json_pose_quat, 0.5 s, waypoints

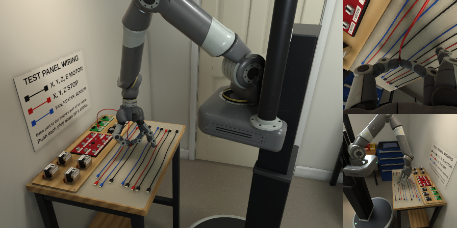R 468 132 58, -4 16 -99, -58 -81 -10, 0, tips 0 -13 158, 30 99 175, 0 10 160, -30 94 176. Base. Camera -155 898 694, 43 -78 -45, -88 -48 -1
{"arm": {"position": [0.468, 0.132, 0.058], "rotation": [0.069, -0.950, 0.303, 0.044], "gripper": 0.000, "thumb": [0.000, -0.013, 0.158], "index": [0.030, 0.099, 0.175], "middle": [0.000, 0.010, 0.160], "ring": [-0.030, 0.094, 0.176]}, "base": [0.000, 0.000, 0.000]}

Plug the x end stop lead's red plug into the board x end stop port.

{"arm": {"position": [0.491, 0.100, 0.070], "rotation": [0.056, -0.978, 0.181, -0.089], "gripper": 0.001, "thumb": [0.000, -0.001, 0.151], "index": [0.030, 0.095, 0.177], "middle": [0.000, -0.008, 0.149]}, "base": [0.001, 0.000, 0.000]}
